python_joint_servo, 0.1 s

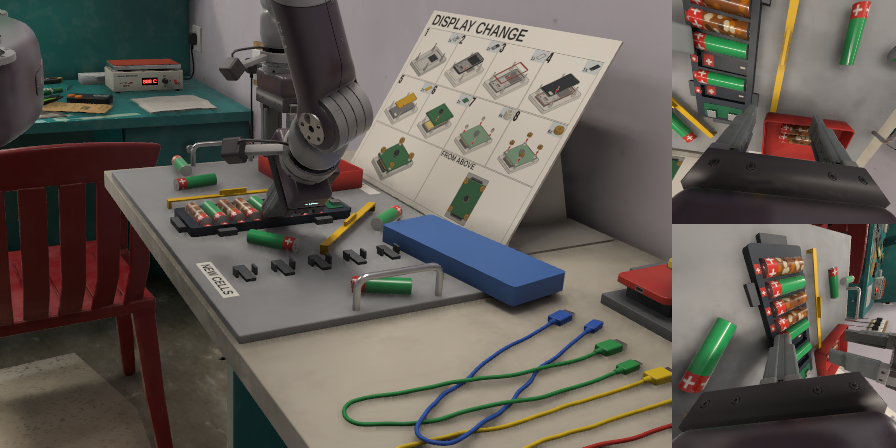R joints -3 40 56 65 72 50 -65, 424 -9 38, -5 73 -69, -4 68 73, 0. L joints -8 53 5 98 0 25 13, 482 131 68, 0 0 -100, -10 99 0, 74. Torso joints 800. Base. Camera 115 -939 363, 37 87 -33, 92 -38 4
right.servo_j([-0.053, 0.700, 0.980, 1.138, 1.264, 0.866, -1.135])
right.gripper.move(0.000)
left.servo_j([-0.133, 0.918, 0.080, 1.705, -0.001, 0.435, 0.235])
left.gripper.move(0.074)
torso.move(0.800)
base.move(0.000, 0.000, 0.000)

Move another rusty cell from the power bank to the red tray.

right.servo_j([-0.071, 0.717, 0.982, 1.127, 1.278, 0.851, -1.133])
left.servo_j([-0.254, 0.813, 0.151, 1.874, 0.005, 0.310, 0.332])
